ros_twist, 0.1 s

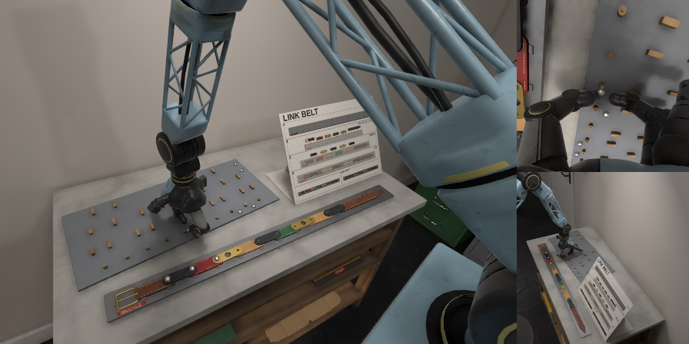R 683 47 23, 5 0 -100, 100 8 5, 21, tips 0 -24 158, 30 125 157, 0 20 160, -30 120 161. Camera 161 298 633, 57 -57 -59, -67 -74 6

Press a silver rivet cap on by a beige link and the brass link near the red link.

twist: {linear: {x: 0.001, y: 0.000, z: -0.016}, angular: {x: 0.00, y: 0.00, z: 0.00}}
gripper: {position: 0.020}
thumb: {thumb_x: 0.000, thumb_y: 0.000, thumb_z: 0.000}
index: {index_x: 0.000, index_y: -0.016, index_z: 0.010}
middle: {middle_x: 0.000, middle_y: -0.019, middle_z: -0.005}
ring: {ring_x: 0.000, ring_y: -0.012, ring_z: 0.010}
